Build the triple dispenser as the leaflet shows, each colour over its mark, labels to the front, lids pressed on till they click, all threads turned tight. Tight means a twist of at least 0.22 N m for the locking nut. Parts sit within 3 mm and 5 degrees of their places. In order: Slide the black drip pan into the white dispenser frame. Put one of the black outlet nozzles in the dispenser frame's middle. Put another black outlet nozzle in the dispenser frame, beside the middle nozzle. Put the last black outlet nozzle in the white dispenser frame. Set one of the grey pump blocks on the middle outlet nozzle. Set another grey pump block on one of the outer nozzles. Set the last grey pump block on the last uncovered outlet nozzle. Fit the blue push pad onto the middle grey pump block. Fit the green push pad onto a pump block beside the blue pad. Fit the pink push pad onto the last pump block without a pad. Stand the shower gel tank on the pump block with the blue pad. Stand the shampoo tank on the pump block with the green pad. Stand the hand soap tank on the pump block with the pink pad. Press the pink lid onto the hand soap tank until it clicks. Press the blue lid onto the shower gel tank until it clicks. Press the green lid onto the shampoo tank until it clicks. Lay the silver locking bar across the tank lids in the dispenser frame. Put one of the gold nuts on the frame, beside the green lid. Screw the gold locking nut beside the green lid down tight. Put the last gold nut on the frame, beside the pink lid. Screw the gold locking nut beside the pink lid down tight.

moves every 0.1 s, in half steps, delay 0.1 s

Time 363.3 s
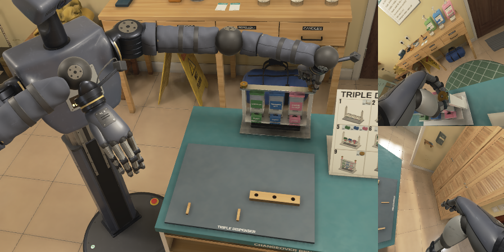C545 R440673402500600500564500424096t515488623i521606624m504606625r487607622l472604602e358643378 L582731519500600500507500400018t516468624i523436625m507435625r490460559l479461553e510680525

L498500502500562500500e492496589
L498500502500576500500r499499499l500499499
L498500502500586500500
L498500504498590500500
L498500504498592500500r500498499l500499499
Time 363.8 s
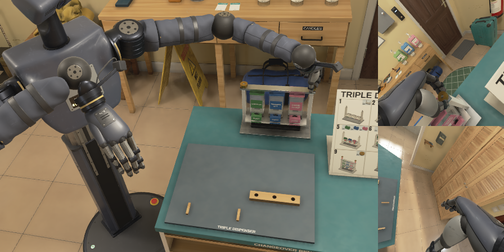C545 R440673402500600500564500424096t515488623i521606624m504606625r487607622l472604602e358643378 L581732519500600501444500417018t516468624i523437625m507435625r490458557l478459552e507680549

L500500504500592500500
L500500504500592500500
L500500504500590500500
L500500504500582500500
L502498504498568500500
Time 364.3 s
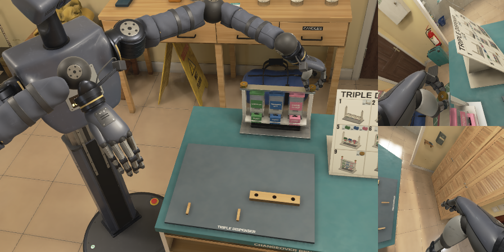C545 R440673402500600500564500424096t515488623i521606624m504606625r487607622l472604602e358643378 L581732519499600501401500486018t516468624i523436625m507435625r490457556l478458551e499675569

L502498504498556498500
L502498502498552498500
L502500502500552500500t500466484i498517494
L502500502500552500500
L502498502500552500500
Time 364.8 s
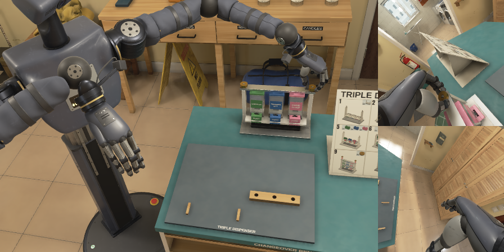C545 R440673402500600500565500424096t515488623i521606624m504606625r487607622l472604602e358643378 L581732519499600501407499536017t519469624i524436625m507436625r490457556l478458551e495672575

L502498500498552498500t497466484
L500500500498554498500
L500498500500554500500t494466484m499514493
L500500500502554500500
L500500498500554500500t491466484
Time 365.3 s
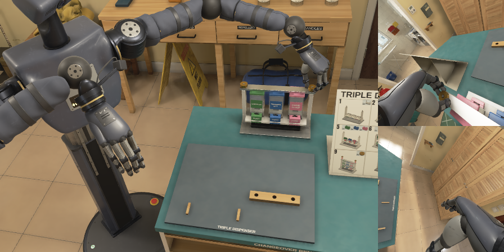C545 R440673402500600500565500424096t515488623i521606624m504606625r487607622l472604602e358643378 L581732520500600500434500575017t523468624i524435625m506438625r490457556l478458551e496673574

L498498498500542498500
L500498500500522498500
Lt488467484i497515494
hold
Lt486467484
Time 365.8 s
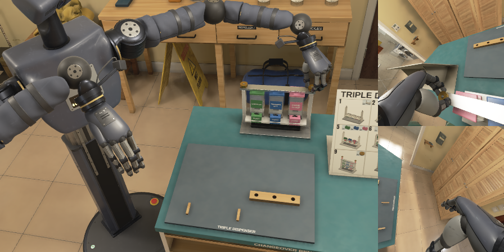C545 R440673402500600500564500424096t515488623i521606624m504606625r487607622l472604602e358643378 L581732519500600500453500588015t524467624i524437625m505437624r490457556l478458551e499675569

Lt493483494i499508497m500507497
Lt501500500i501500500m500501500
Lt500501500i500499500m500499500
Lt499503500i500498500m500497500
Lt498503500i499497500m500496500
Lt496506500i500494500m501494500r500501502l500501501
Lt492506500i499495500m501495500r500500504l501503503
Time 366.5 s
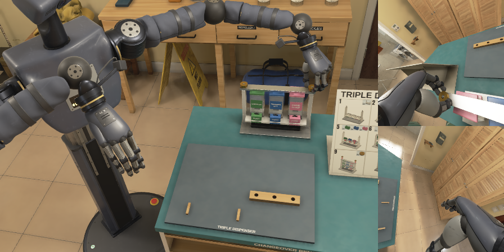C545 R440673402500600500564500424096t515488623i521606624m504606625r487607622l472604602e358643378 L581731519500600500453500588022t525471624i524434625m505434625r490457556l478458551e499675569

Lt492505500i500498500m501498500r500501504l500501504
Lt494502500r500503504l500501503
Lt497500500i500501500r500503504l500499504
Lr500501503l501501505
Lm501499500r500500502
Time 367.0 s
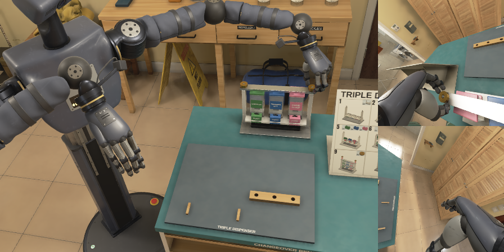C545 R440673402500600500564500424096t515488623i521606624m504606625r487607622l472604602e358643378 L581731519500600500453500589032t516477624i524430625m506431625r490460561l478460555e499675569

Lr500500502
Lr500500502
Lr500500502
L498498500t499501500i500498500m500499500
L498494500r500500501
L500488500
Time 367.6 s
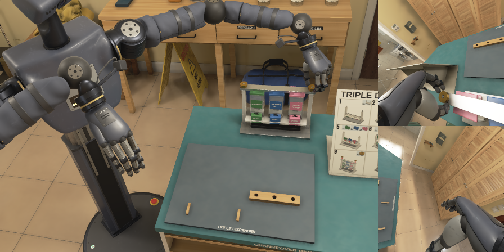C545 R440673402500600500564500424096t515488623i521606624m504606625r487607622l472604602e358643378 L581731519500600500453500589032t515477624i524429625m507429625r490460565l479461559e499675569

L500484500t500501500
L494470501t500509500i500492500m500491500
L484452501t500517500i500483500m500483500
L470432503t500517500i500484500m500483500
L454420504
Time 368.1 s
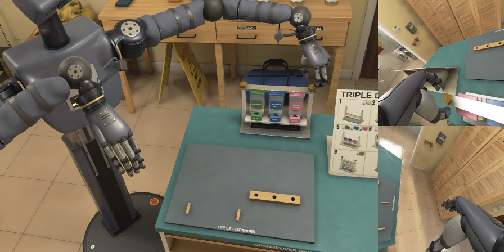C545 R441673402500600500564500424096t515488623i521606624m504606625r487607622l472604602e358643378 L579723519501600500453500589056t515488624i524417626m507418625r490460566l479461559e498673571

L436420504
Re500500500 L420430503e455478554
L418446503
L426466502
L442482503
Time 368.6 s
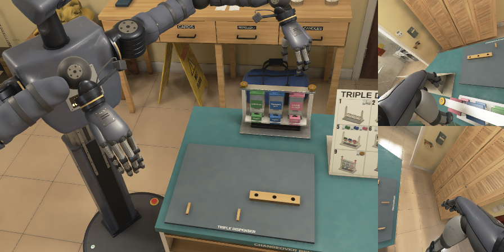C545 R440673402500600500564500424096t515488623i521606624m504606625r487607622l472604602e358643378 L561705520501600500453501588070t515496624i524411625m507411625r490460566l479461559e487667584

L464490501
L482496500
hold
hold
hold
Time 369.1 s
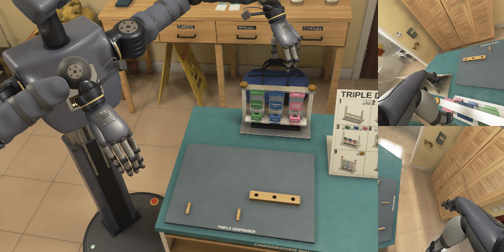C545 R440673402500600500564500424096t515488623i521606624m504606625r487607622l472604602e358643378 L554703521501600500453500588070t515496624i524411625m507411625r490460566l479461559e481665590

hold
hold
hold
hold
hold
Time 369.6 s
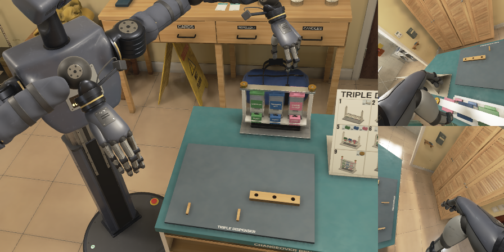C545 R440673402500600500564500424096t515488623i521606624m504606625r487607622l472604602e358643378 L554703521500600500453500589070t515496624i524411625m507411625r490460566l479461559e482665590

hold
hold
hold
hold
hold
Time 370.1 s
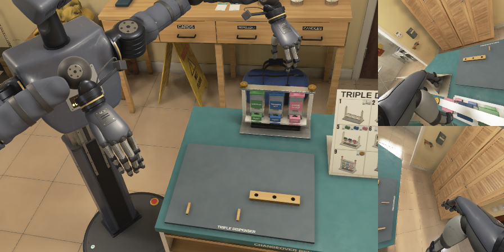C545 R440673402500600500564500424096t515488623i521606624m504606625r487607622l472604602e358643378 L554703521500600500453500589070t515496624i524411625m507411625r490460566l479461559e482665590

done
